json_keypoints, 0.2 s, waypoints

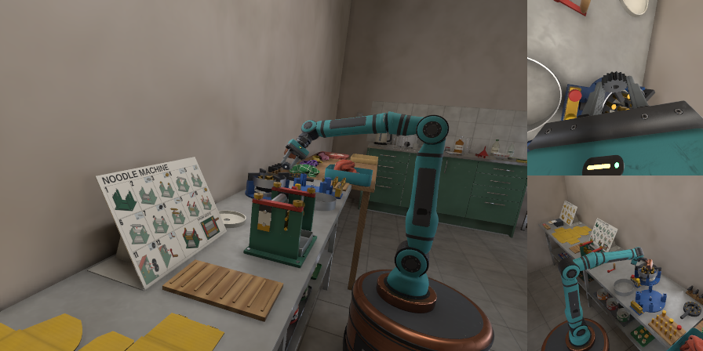R 701 -3 197, 37 50 -78, 76 32 56, 39. Base. Camera 374 1462 455, 28 -94 -21, -95 -31 8
{"arm": {"points": [656.2, -63.4, 290.8, 678.0, -12.8, 180.2, 723.1, 5.9, 213.3]}, "base": [0.0, 0.0, 0.000]}

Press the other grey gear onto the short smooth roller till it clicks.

{"arm": {"points": [639.1, 4.7, 282.0, 664.1, 80.9, 192.1, 681.7, 83.5, 201.4]}, "base": [0.3, -0.3, 0.000]}
